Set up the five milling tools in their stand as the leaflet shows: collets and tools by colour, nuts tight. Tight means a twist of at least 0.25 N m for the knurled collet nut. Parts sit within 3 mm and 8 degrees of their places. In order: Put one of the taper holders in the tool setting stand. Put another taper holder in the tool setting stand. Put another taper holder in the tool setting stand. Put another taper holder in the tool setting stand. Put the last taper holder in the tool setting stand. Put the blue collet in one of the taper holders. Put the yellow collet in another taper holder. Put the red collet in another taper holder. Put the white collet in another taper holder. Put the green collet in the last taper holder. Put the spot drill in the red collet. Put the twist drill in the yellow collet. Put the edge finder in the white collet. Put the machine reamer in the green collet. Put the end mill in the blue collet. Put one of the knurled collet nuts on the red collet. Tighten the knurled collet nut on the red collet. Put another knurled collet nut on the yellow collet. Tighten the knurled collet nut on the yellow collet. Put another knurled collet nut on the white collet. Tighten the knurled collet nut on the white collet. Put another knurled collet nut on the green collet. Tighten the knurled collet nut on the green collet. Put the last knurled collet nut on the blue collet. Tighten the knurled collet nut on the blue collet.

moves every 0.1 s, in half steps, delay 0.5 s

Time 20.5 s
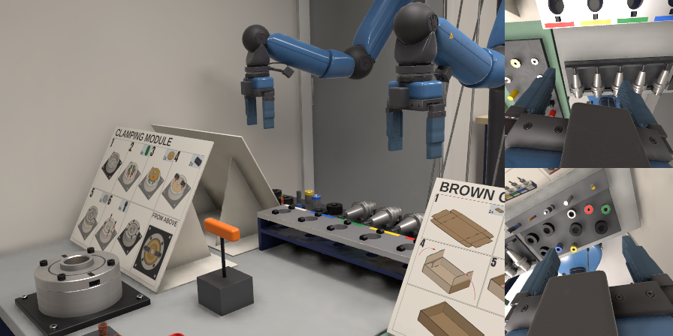C512 R502549624500600500457500590094e574510653 L573549501500600500457500590094e633514548

hold
L498504511497510500500
L498514527493528500465
L494526549487550500500
R501498502 L490538573480572497500
L488544587477588492500
L488546594474596489500
L487548595473600488500
L487548592474600485500
L489548591474600482500
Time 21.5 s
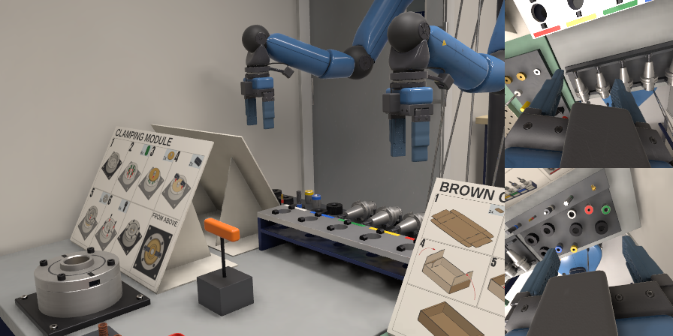C512 R502549623500600500457500590094e574510653 L571555512499600490493510599058e637519557

L490546590473600478500
L490544590471598474500
L487542590470596473500
L489542588468596471500
L489542588467594470500
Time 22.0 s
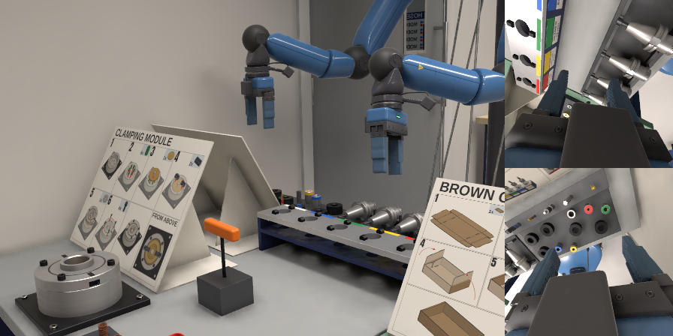C512 R502549624500600500457500590094e574510653 L567569538493594468578526558059e650524572

L490540583467588470500
L491536574468578471500
L493528558475562476500
L494518539482542483500
L497510522490522490500
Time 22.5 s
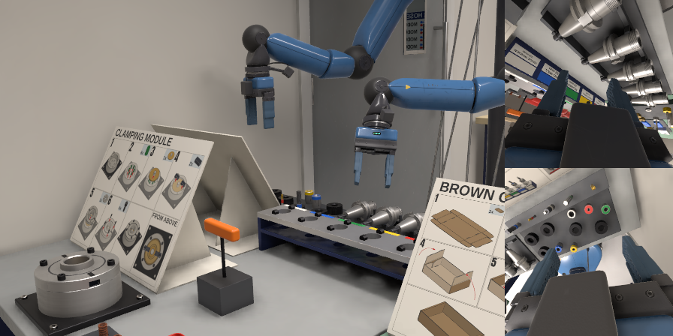C512 R502549624500600500457500590094e574510653 L564581563480585452594503465059e655525577

hold
hold
L502500499501500502500
hold
L502502499
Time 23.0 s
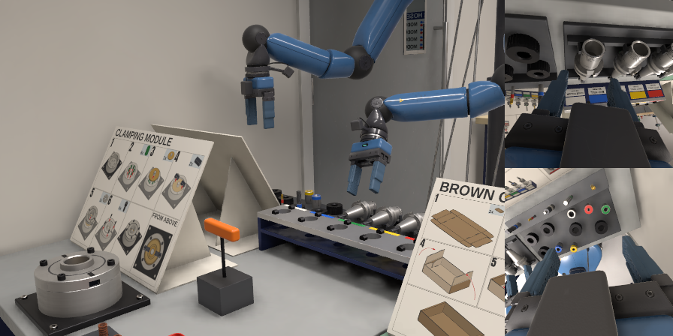C512 R502549624500600500457500590094e574510653 L562587577470579447562474426059e653524580

L500514493
L499530488
L499538486
L501540484
L501534484
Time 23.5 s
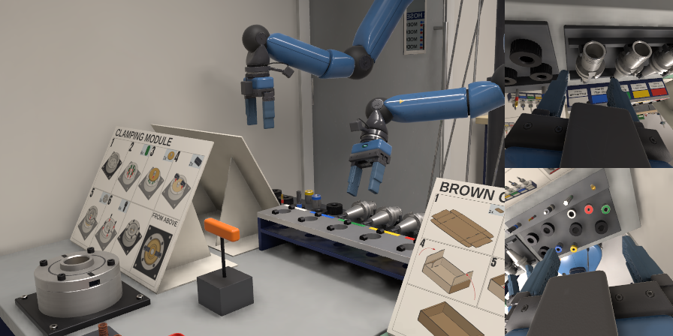C512 R502549624500600500457500590094e574510653 L563588577469579447562474426059e654524580

L500526490500500500460
L499514496500500500460
L500502500500500500460
hold
L500500500500500500460
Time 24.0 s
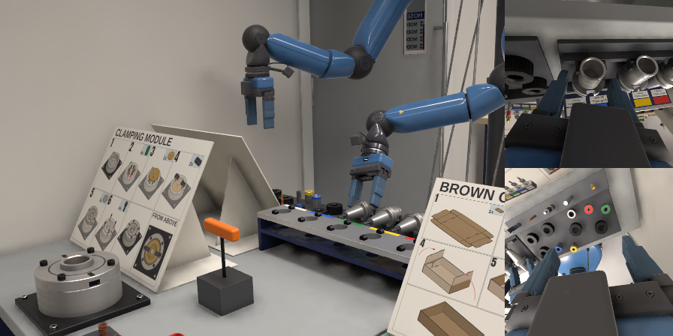C512 R502549624500600500457500590094e574510653 L562598573470579447562474426059e652524580

L500500500500500500490
L500496500500500500490
L500478500500500500490
L496456498502496506500
L486444491508478521500
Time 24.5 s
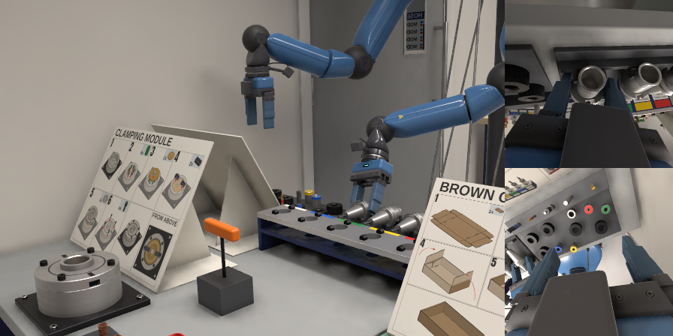C512 R502549624500600500457500590094e574510653 L562599572470579447562474426049e651524580

L476438481518460537500
L461438472528444551500
L451444464536434561500
L442448459540430567500
L435452454544430569500
L433454450549432568500
